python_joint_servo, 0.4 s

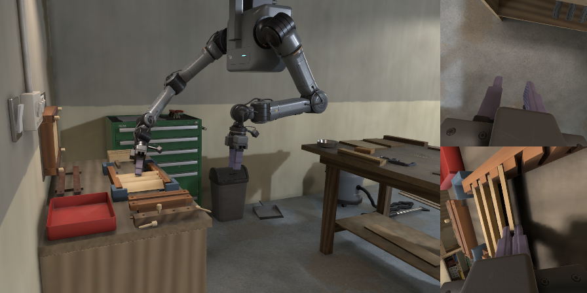R joints 47 22 -92 53 -18 15 120, 545 -52 43, 25 68 -69, -1 -71 -70, 5. L joints -39 1 6 128 -22 -82 16, 227 260 126, 11 3 -99, -4 -100 -4, 35. Torso joints 630. Base. Camera 819 1388 458, -42 -89 -20, -91 42 2
right.servo_j([0.827, 0.393, -1.609, 0.926, -0.317, 0.263, 2.095])
right.gripper.move(0.005)
left.servo_j([-0.687, 0.011, 0.105, 2.241, -0.384, -1.439, 0.275])
left.gripper.move(0.035)
torso.move(0.630)
base.move(0.000, 0.000, 0.000)

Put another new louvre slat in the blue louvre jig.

right.servo_j([0.816, 0.359, -1.609, 0.883, -0.308, 0.267, 2.088])
right.gripper.move(0.020)
left.servo_j([-0.687, 0.009, 0.107, 2.242, -0.384, -1.439, 0.273])
